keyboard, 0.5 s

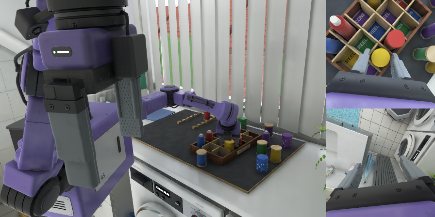R -66 128 255, 0 100 0, 32 0 95, 94. L 252 545 1048, 16 87 47, 94 1 -33, 53. Base. Camera 622, -2 33 94, 100 7 0

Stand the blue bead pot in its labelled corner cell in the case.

L> d24 r44 s33 k7 j2
